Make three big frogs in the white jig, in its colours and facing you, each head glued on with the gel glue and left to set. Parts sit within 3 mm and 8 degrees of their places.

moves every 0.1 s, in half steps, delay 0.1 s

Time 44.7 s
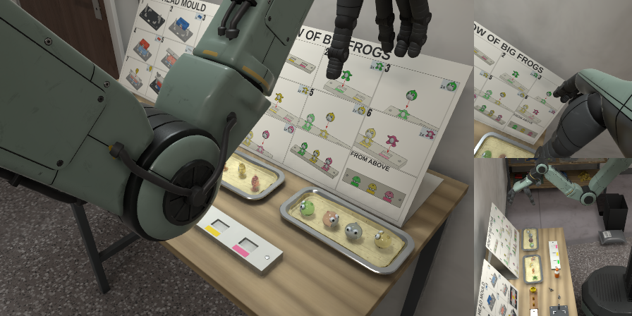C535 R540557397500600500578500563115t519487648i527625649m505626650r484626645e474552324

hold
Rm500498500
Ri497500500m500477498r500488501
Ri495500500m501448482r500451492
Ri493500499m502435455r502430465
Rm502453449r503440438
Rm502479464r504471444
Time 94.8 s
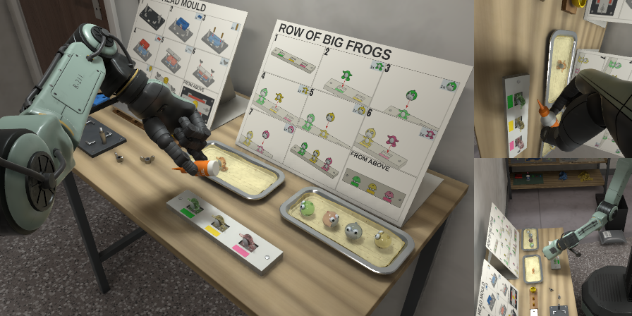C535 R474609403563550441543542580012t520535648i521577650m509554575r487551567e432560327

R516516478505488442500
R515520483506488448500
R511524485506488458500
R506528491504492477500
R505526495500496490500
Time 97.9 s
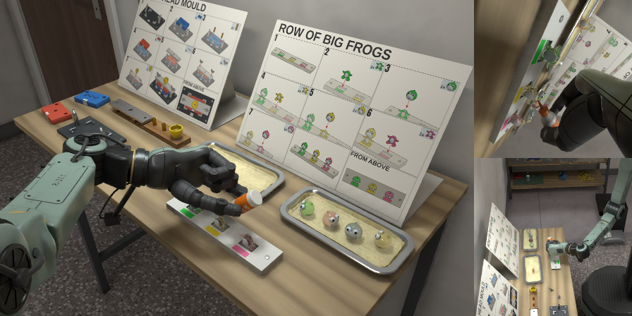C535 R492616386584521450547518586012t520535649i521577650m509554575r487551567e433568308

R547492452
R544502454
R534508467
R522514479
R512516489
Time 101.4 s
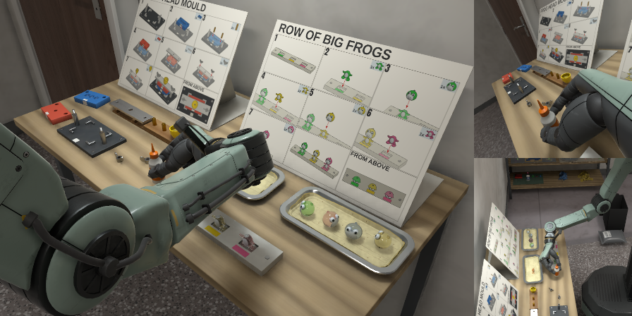C535 R452622421420559512515501599012t520535649i521577650m509554575r487551567e455563314

R500522498500502500500
R500512500
R500504500
hold
hold
Rt500508498i501492498r500501500
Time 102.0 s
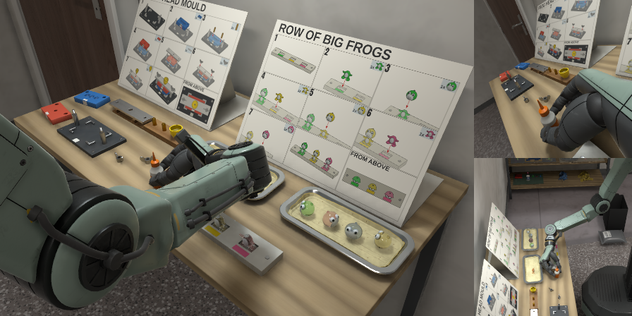C535 R451626421420559513516501599012t520535649i521577650m509554575r487551567e455563315

Rt500504499i501496499
Rt500499500i500501500r500499500
Rr500499500
Rt500499500
Rt500499500i500501500
Rt500498500i499502500
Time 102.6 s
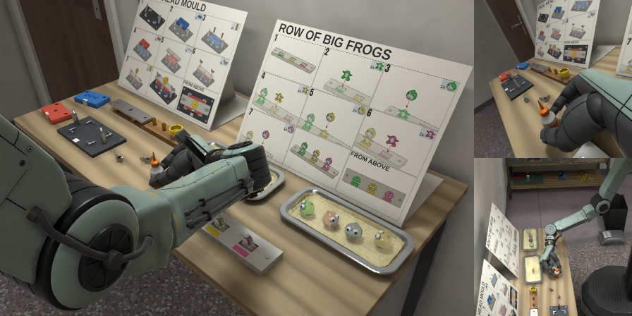C535 R451626421420559513516501599014t520533649i521579650m509554575r487550567e455563315

Rt500494500i499506500m500499502r500500502
Rt500492500i499508500m500499507r500499506
Rt500493500r500498509
Ri500504500m499500507r500498508
Rm499500507r500499506
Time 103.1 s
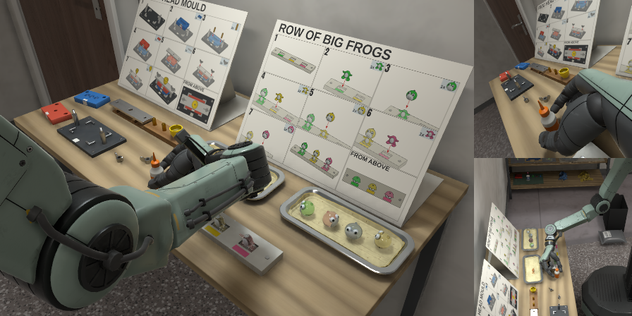C535 R451626421420559513516501599026t519525649i519587650m509553582r487549575e455563315

Rm500499506
Rm500500503r500500502
Rm500500502
hold
hold
R506490499m500500501
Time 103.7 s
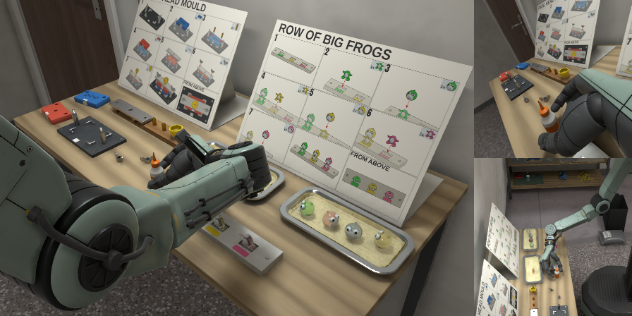C535 R451626421420559513516501599027t519524649i520588650m508553589r487548579e455563315

R512480498
R520470496
R527460494500502498500t500502500i500498500
R540458488499512494500
R551462482497520486500t500506499i500494499m500500498r500501499
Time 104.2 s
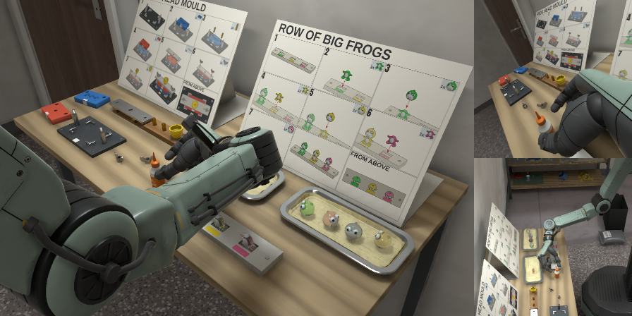C535 R457619420421560514518501598026t520525649i520588650m508552589r487548579e456564313

R562468475494530479500t500502500i500498500m500500501r500500501
R568476472491538475500t500503500i500497500m499500500r500501500
R571486469489544474500t500499500i500501500m500500501r500500501
R572492471484546473500t500499500
R568496474482546473500
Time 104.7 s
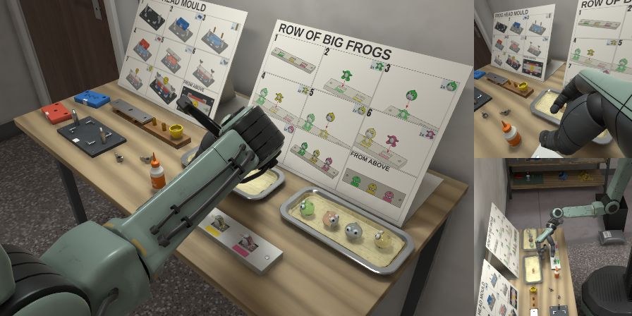C535 R476613414444577532551501586021t520528648i520585650m508552589r487549580e448569298

R565498477481544475500
R563498477479542478500
R563498477477542478500
R565498479475544478500
R571498480472548481500
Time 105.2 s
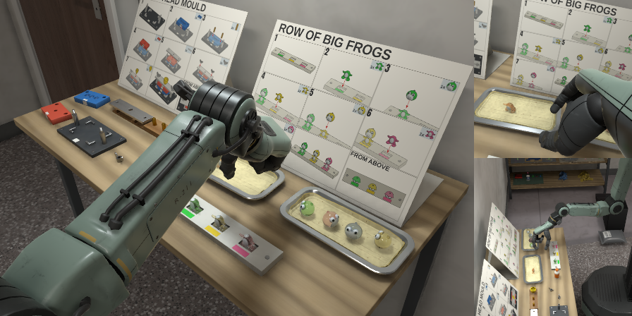C535 R496612407476592532581501558022t519527648i520585650m508552589r487549580e443570294

R577500478466550482500
R581508478462552485500
R581516478463552489500
R566524483470542492500
R546532487476530495500
